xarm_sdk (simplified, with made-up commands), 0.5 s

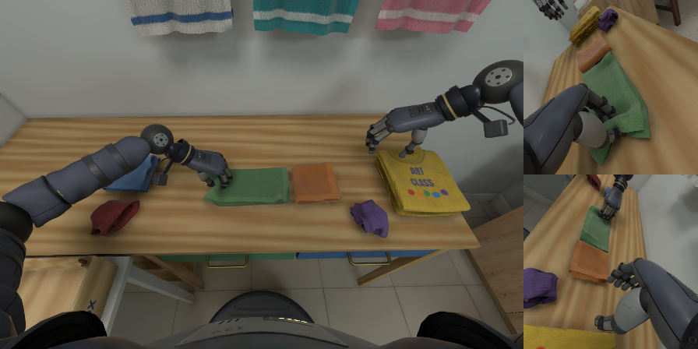R 493 -323 943, 0 0 -100, 24 97 0, 60, tips 15 9 124, 21 84 125, 4 84 125, -13 85 122, -28 87 110. L 481 132 798, 1 -8 -100, -4 100 -8, 10, tips 15 -31 125, 21 -57 126, 4 -57 125, -13 -51 122, -28 -54 110. Base. Head 0 54. Camera 121 0 1355, 58 0 -81, 0 -100 0
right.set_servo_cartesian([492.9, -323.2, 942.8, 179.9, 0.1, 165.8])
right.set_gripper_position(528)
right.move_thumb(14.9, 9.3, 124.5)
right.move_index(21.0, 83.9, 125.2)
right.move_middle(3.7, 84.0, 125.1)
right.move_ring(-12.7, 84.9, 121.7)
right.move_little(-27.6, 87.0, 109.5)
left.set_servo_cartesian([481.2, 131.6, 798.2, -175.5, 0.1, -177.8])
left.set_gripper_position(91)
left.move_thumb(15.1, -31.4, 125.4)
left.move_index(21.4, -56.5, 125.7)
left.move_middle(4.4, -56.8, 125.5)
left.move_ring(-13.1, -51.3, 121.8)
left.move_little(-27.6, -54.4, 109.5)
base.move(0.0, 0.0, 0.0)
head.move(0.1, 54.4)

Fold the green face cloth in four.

right.set_servo_cartesian([493.7, -322.7, 942.4, 179.9, 0.0, 165.9])
right.set_gripper_position(531)
right.move_thumb(15.0, 9.1, 124.5)
right.move_index(21.0, 84.0, 125.2)
right.move_middle(3.7, 84.2, 125.1)
right.move_ring(-12.7, 85.1, 121.7)
right.move_little(-27.5, 87.0, 109.5)
left.set_servo_cartesian([481.2, 130.6, 793.0, -175.9, -0.1, -177.9])
left.set_gripper_position(0)
left.move_thumb(14.8, -37.3, 123.7)
left.move_index(21.3, -51.3, 125.5)
left.move_middle(4.4, -52.1, 125.2)
left.move_ring(-12.1, -47.3, 121.8)
left.move_little(-27.6, -48.4, 109.5)
